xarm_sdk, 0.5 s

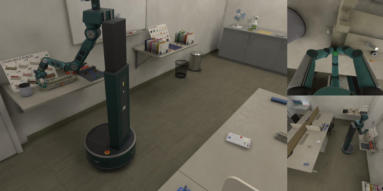R 556 174 47, 1 1 -100, -64 -77 -1, 12, tips 0 -14 152, 12 7 152, -13 8 152. Base. Camera -908 1329 950, 32 -79 -52, -92 -39 2
arm.set_servo_cartesian([556.0, 174.1, 47.4, -179.5, -0.1, -39.8])
arm.set_gripper_position(69)
arm.move_thumb(0.0, -13.7, 151.5)
arm.move_index(12.3, 7.1, 151.6)
arm.move_middle(-13.0, 7.5, 151.5)
base.move(0.0, 0.0, 0.0)

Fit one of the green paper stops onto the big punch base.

arm.set_servo_cartesian([555.7, 174.4, 47.8, -179.8, 0.0, -39.8])
arm.set_gripper_position(81)
arm.move_thumb(0.0, -15.1, 151.7)
arm.move_index(13.8, 7.9, 152.0)
arm.move_middle(-14.2, 8.1, 151.7)
